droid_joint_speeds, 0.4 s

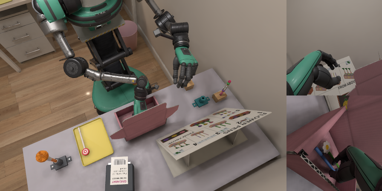R joints 56 7 -65 66 0 -92 45, 581 -95 18, -10 -54 -84, 99 -11 -5, 6, tips 14 32 124, 15 61 126, 7 45 65, -10 43 57, -21 41 52. L joints 45 20 -18 103 35 -54 22, 650 86 327, 48 -48 -73, -81 9 -58, 26, tips 15 -26 125, 24 -68 125, 6 -67 125, -10 -40 66, -21 -39 60. Torso joints 252. Camera 924 -206 950, -42 21 -88, 51 86 -4

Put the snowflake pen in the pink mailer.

[0.02, 0.01, -0.01, 0.03, 0.02, -0.03, -0.01, 0.93, 0.000, 0.000, 0.000, 0.000, 0.000, 0.000, 0.000, 0.000, 0.000, 0.000, 0.000, 0.000, 0.000, 0.000, 0.000, 0.00, 0.00, 0.00, 0.00, 0.00, 0.00, 0.00, 0.73, 0.000, 0.000, 0.000, 0.000, 0.000, 0.000, 0.000, 0.000, 0.000, 0.000, 0.000, 0.000, 0.000, 0.000, 0.000, 0.001]
